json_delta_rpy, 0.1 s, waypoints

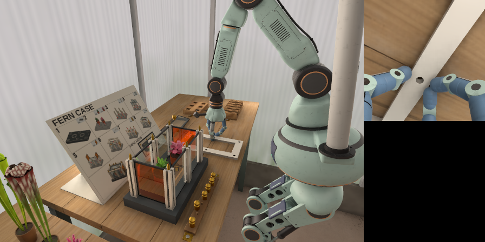R 315 9 16, 0 0 -100, -1 -100 0, 22, tips 0 -27 147, 7 13 141, -7 13 141. Base. Camera 99 879 504, 37 -83 -42, -92 -40 -2

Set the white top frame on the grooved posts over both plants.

{"arm": {"position": {"x": 0.2, "y": -0.3, "z": 21.3}, "rotation": {"roll": -0.3, "pitch": 0.4, "yaw": 0.5}, "grip": 0.04, "thumb": {"thumb_x": 0.0, "thumb_y": 24.2, "thumb_z": -11.2}, "index": {"index_x": -5.4, "index_y": -16.0, "index_z": -5.9}, "middle": {"middle_x": 5.3, "middle_y": -15.5, "middle_z": -5.9}}, "base": {"forward": 0.3, "left": 0.5, "turn_left": 0.0}}
